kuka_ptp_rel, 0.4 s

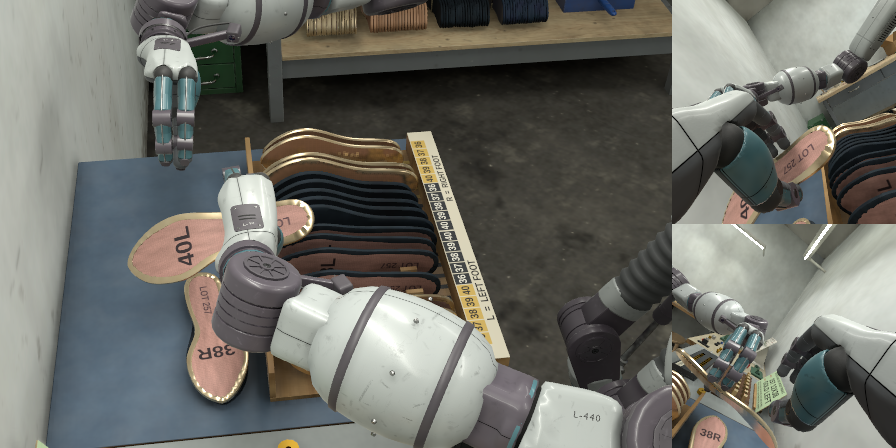R joints 79 30 -50 80 125 -57 -68, 785 40 239, 4 69 -73, 0 73 69, 36, tips 22 30 153, 30 86 155, 6 86 154. L joints 65 47 -43 94 128 -58 -68, 699 116 170, 3 -64 -77, -10 76 -64, 51, tips 22 -20 153, 30 -92 155, 6 -90 154. Torso joints 478. Base. Camera 712 1062 993, -10 -75 -66, -99 12 1

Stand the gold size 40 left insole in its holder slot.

R: PTP_REL {A1 -0.06, A2 -0.41, A3 -0.02, A4 0.12, A5 -0.01, A6 0.22, A7 0.23}
R: GRIP(36.7)
L: PTP_REL {A1 -2.59, A2 -2.45, A3 3.53, A4 -3.16, A5 5.59, A6 -5.84, A7 -8.32}
L: GRIP(36.1)
